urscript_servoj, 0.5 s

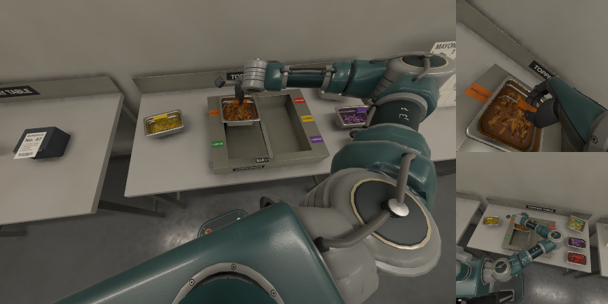R joints 83 65 -99 115 42 -66 80, 544 -256 135, 3 0 -100, 96 -28 3, 13, tips 15 31 124, 24 58 125, 7 59 125, -10 43 55, -22 42 51. Torso joints 703. Base. Camera 111 -28 621, 41 -16 -90, -37 -93 0
servoj([1.4543, 1.1411, -1.7224, 2.0041, 0.7361, -1.1522, 1.3921])
rq_move(221)
set_thumb([0.015, 0.031, 0.124])
set_index([0.024, 0.058, 0.125])
set_middle([0.007, 0.059, 0.125])
set_ring([-0.010, 0.043, 0.055])
set_little([-0.022, 0.042, 0.051])
set_torso([0.703])
set_base([0.000, 0.000, 0.0000])

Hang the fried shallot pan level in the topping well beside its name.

servoj([1.4039, 1.1259, -1.7316, 1.9776, 0.6809, -1.1180, 1.4237])
rq_move(206)
set_thumb([0.015, 0.028, 0.124])
set_index([0.024, 0.062, 0.125])
set_middle([0.006, 0.062, 0.125])
set_ring([-0.010, 0.043, 0.056])
set_little([-0.022, 0.042, 0.050])
